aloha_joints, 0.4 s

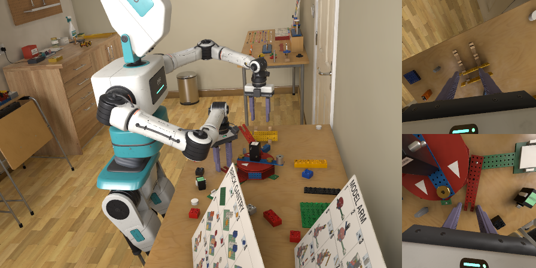R joints 67 11 -87 98 -112 91 136, 366 20 813, -1 0 -100, -75 -66 1, 45. L joints 97 52 -106 86 -85 80 109, 513 326 897, 0 0 -100, 97 -25 0, 61. Torso joints 364. Base. Camera 588 -1322 1607, -20 88 -42, 98 17 -10
[1.685, 0.907, -1.841, 1.509, -1.486, 1.394, 1.901, 0.47, 1.173, 0.187, -1.522, 1.719, -1.949, 1.597, 2.370, 0.35, 0.364, 0.000, 0.000, 0.000]

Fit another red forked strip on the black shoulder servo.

[1.684, 0.907, -1.841, 1.509, -1.486, 1.394, 1.901, 0.47, 1.171, 0.187, -1.523, 1.717, -1.951, 1.595, 2.369, 0.26, 0.364, 0.000, 0.000, 0.000]
